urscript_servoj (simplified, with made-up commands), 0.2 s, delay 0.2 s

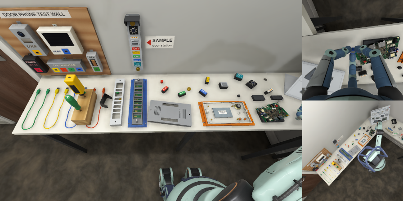R joints 58 51 67 9 57 -116, 313 -545 67, 0 -1 -100, 60 80 -1, 9, tips 0 -11 147, 11 7 147, -11 6 147. Torso joints 249. Base. Camera 42 209 682, 52 -1 -85, -1 -100 0
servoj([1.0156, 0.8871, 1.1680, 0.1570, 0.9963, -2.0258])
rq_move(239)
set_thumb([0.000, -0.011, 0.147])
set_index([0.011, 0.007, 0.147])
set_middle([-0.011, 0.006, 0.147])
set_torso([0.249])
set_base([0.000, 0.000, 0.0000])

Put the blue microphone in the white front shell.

servoj([0.9053, 0.6961, 1.5065, 0.1674, 0.8401, -1.7423])
rq_move(255)
set_thumb([0.000, -0.003, 0.143])
set_index([0.002, 0.000, 0.141])
set_middle([0.000, 0.000, 0.141])
set_base([0.000, 0.000, -0.0001])
